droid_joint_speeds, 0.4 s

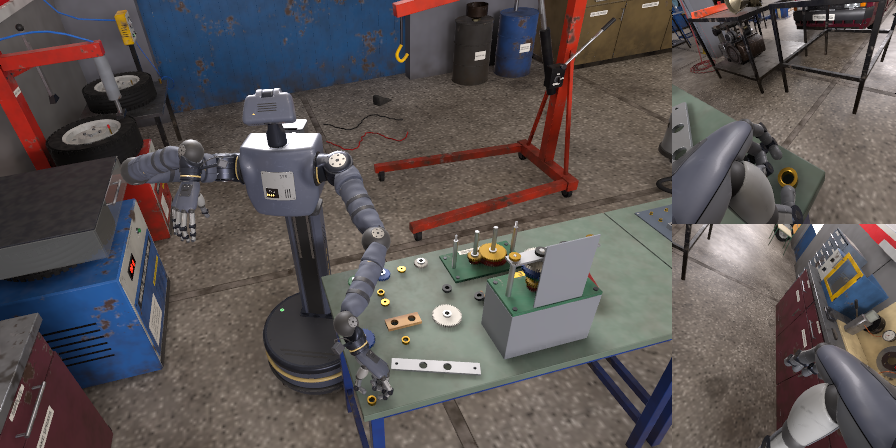R joints 116 39 -76 108 -96 99 -112, 492 -128 411, 0 0 -100, 100 0 0, 96, tips 15 -12 123, 21 106 124, 4 106 125, -13 107 122, -28 104 102. L joints 67 32 -75 47 31 -62 116, 755 412 21, 43 -10 -90, -21 -98 0, 20, tips 17 -22 106, 17 -71 107, 6 -44 74, -10 -40 66, -21 -39 60. Torso joints 716. Base. Camera 1519 563 1230, -78 -20 -60, -18 98 -9

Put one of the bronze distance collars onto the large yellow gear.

[0.00, 0.00, 0.00, 0.00, 0.00, 0.00, 0.00, 0.00, 0.000, 0.000, 0.000, 0.000, 0.000, 0.000, 0.000, 0.000, 0.000, 0.000, 0.000, 0.000, 0.000, 0.000, 0.000, -0.05, -0.06, 0.00, -0.12, -0.03, 0.09, 0.01, 0.79, 0.000, 0.000, 0.000, 0.000, 0.000, 0.000, 0.000, 0.000, 0.000, 0.000, 0.000, 0.000, 0.000, 0.000, 0.000, 0.000, 0.000, 0.000, 0.000]
